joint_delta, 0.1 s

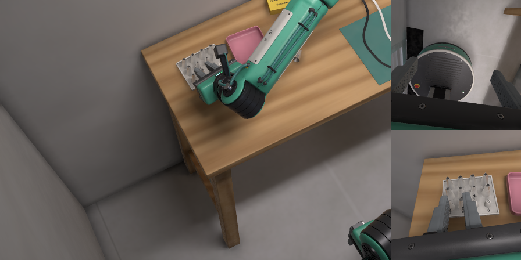R joints 39 56 -64 81 14 -90 -64, 575 -624 855, 10 -81 -57, -99 -13 1, 20. L joints 56 13 -74 98 -122 100 -102, 499 -37 929, 0 0 -100, 0 -100 0, 110. Torso joints 739. Camera 817 134 2186, -11 -42 -90, -90 43 -10

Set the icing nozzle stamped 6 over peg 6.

R483538538550594510489500
